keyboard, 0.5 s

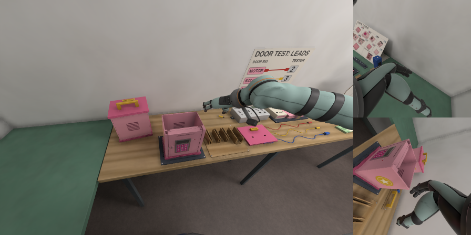R 174 312 400, 13 84 53, -97 -1 25, 62, tips 13 2 104, 20 77 106, 5 77 106. L -482 117 111, -59 50 64, 55 -33 77, 81, tips 13 10 103, 18 -89 104, 3 -89 105. Base. Head -10 32. Camera 528, 2 66 75, 100 -3 0

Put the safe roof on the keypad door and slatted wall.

R> d40 f18 w11 e20
